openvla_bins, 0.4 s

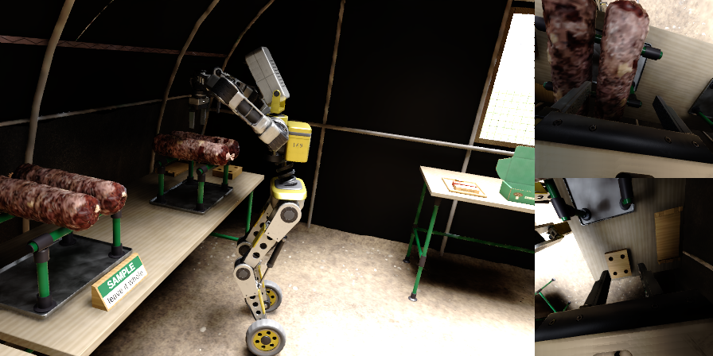R -304 -380 2180, -11 95 29, -96 -18 22, 49. L -322 -250 1789, -12 95 30, -26 27 -93, 108. Base. Camera 732, 11 -95 -30

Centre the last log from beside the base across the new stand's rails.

128 128 128 128 128 128 113 151 103 98 128 128 128 251 128 128 128
